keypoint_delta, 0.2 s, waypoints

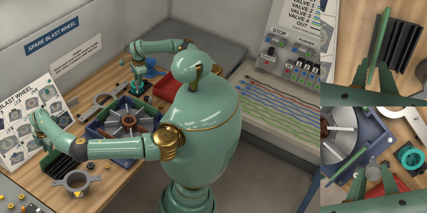R -51 1273 1537, 0 100 -1, -45 1 89, 28. L -444 1354 1116, 1 100 0, 82 -1 -57, 22. Base. Camera 1438, 3 69 73, 100 -5 0

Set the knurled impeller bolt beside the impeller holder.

R511500560483501525518500478 L500500500500500500500500500
